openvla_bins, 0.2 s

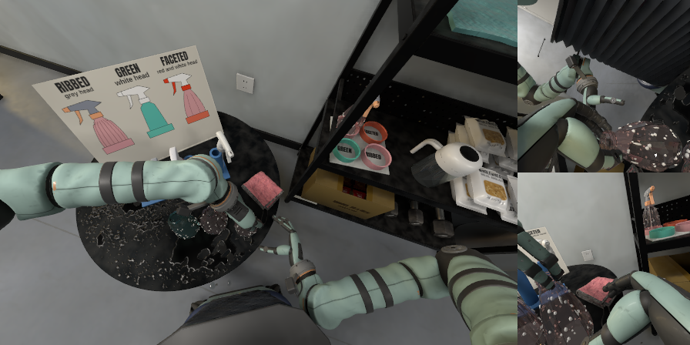R 30 173 539, -82 -17 55, 45 -78 43, 81, tips 12 -7 104, 18 86 105, 3 86 105. L -29 117 494, 10 21 97, -75 -62 22, 26, tips 13 -19 105, 18 -58 106, 4 -57 105. Base. Head -12 34. Camera 636, 10 -43 -90

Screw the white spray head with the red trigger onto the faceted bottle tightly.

128 128 128 128 128 128 255 128 128 128 128 128 128 128 128 128 128 128 128 128 128 128 152 128 137 128 128 119 128 128 117 128 128 128 128 128 128
